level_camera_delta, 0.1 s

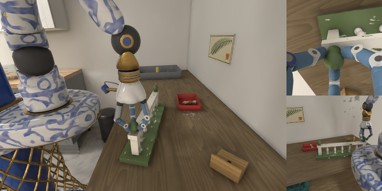R -45 258 387, 0 100 0, 80 0 60, 25, tips 0 -21 145, 17 10 146, -17 10 146. Base. Camera 391, -2 38 93, 100 6 0

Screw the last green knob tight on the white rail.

R500499500499559501485t500511495i486493493m514490492 B500500500
